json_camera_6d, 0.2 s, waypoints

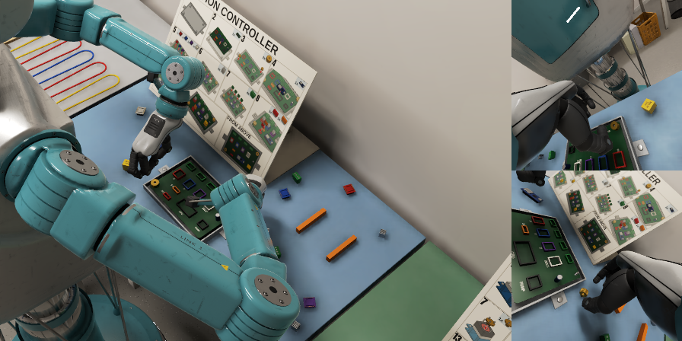R -15 89 1302, -1 62 78, 35 -73 59, 22, tips 15 21 125, 15 71 126, 6 44 74. L -218 -7 1331, -3 64 77, 55 -63 55, 25, tips 17 -19 107, 16 -75 108, 6 -44 74. Base. Camera 1917, 1 -63 -78
{"right": {"position": [-0.015, 0.089, 1.302], "rotation": [-0.937, -0.282, 0.206, 0.349, -0.731, 0.587], "gripper": 0.022, "thumb": [0.015, 0.021, 0.125], "index": [0.015, 0.071, 0.126], "middle": [0.006, 0.044, 0.074]}, "left": {"position": [-0.218, -0.007, 1.331], "rotation": [-0.835, -0.440, 0.331, 0.550, -0.628, 0.551], "gripper": 0.025, "thumb": [0.017, -0.019, 0.107], "index": [0.016, -0.075, 0.108], "middle": [0.006, -0.044, 0.074]}, "base": [0.000, 0.000, 0.000]}

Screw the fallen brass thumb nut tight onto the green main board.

{"right": {"position": [-0.015, 0.089, 1.302], "rotation": [-0.937, -0.282, 0.206, 0.349, -0.731, 0.587], "gripper": 0.007, "thumb": [0.016, 0.033, 0.122], "index": [0.016, 0.058, 0.123], "middle": [0.006, 0.044, 0.071]}, "left": {"position": [-0.218, -0.007, 1.332], "rotation": [-0.835, -0.440, 0.331, 0.550, -0.628, 0.551], "gripper": 0.025, "thumb": [0.017, -0.020, 0.106], "index": [0.016, -0.075, 0.108], "middle": [0.006, -0.044, 0.074]}, "base": [0.000, 0.000, 0.000]}
